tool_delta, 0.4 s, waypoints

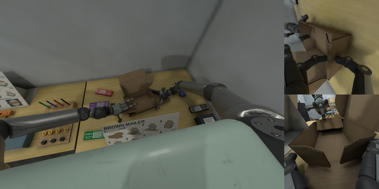R 80 717 395, -93 22 -29, -30 2 95, 126, tips 0 -98 129, 23 100 131, 0 100 131, -23 100 131. L -113 690 301, 63 66 41, -63 74 -24, 18, tips 0 18 129, 23 -103 129, 0 -17 131, -23 -103 129. Base. Head -12 58. Camera 1536, 0 85 53, 100 0 0

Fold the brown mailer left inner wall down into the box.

R500483498494500501500t500500500i500499500m500500500r500499501 L500500501501505503485t500497500i500500500m500506497r500500500 B500500500
